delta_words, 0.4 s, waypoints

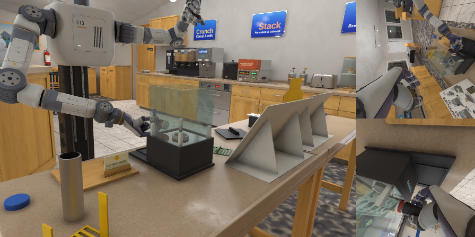R -80 253 966, 95 -27 14, 24 95 20, 24, tips 14 26 124, 24 65 125, 6 65 125, -10 43 56, -22 42 51. L 90 -183 1155, 53 65 -55, 72 0 70, 25, tips 15 -27 124, 24 -67 125, 6 -67 126, -10 -40 66, -21 -39 59. Camera 1174, 1 23 97, 100 -4 0

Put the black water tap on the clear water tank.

R right 5 down 1 near 4 tipaway 7 tipright 8 close 15t501531488i499487496m500486494r500499500l501499500 L right 1 near 1 close 1t500500500i500500500m500500500r500500500l500500500
